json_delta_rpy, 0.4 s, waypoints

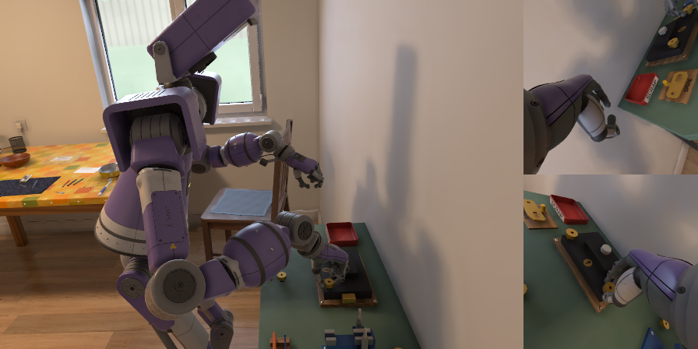R 400 -178 58, 0 -1 -100, 90 44 -1, 18, tips 15 31 124, 24 63 126, 6 64 125, -10 43 56. L 418 238 125, 34 4 -94, -77 59 -25, 9, tips 17 -30 106, 18 -64 107, 6 -44 74, -10 -40 66. Base. Camera 266 -961 686, -2 92 -38, 100 -1 -6

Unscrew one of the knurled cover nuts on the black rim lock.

{"right": {"position": {"x": 0.8, "y": -1.2, "z": -0.2}, "rotation": {"roll": 0.5, "pitch": 0.1, "yaw": 48.2}, "grip": 0.04, "thumb": {"thumb_x": 0.3, "thumb_y": 15.5, "thumb_z": -4.7}, "index": {"index_x": -1.7, "index_y": -7.6, "index_z": -2.9}, "middle": {"middle_x": 0.0, "middle_y": -6.1, "middle_z": -2.1}}, "left": {"position": {"x": 0.2, "y": 0.3, "z": -0.2}, "thumb": {"thumb_x": 0.0, "thumb_y": 0.2, "thumb_z": 0.1}, "index": {"index_x": -0.1, "index_y": -0.1, "index_z": 0.0}, "middle": {"middle_x": -0.1, "middle_y": -0.1, "middle_z": -0.3}, "ring": {"ring_x": 0.0, "ring_y": 0.1, "ring_z": 0.1}}}
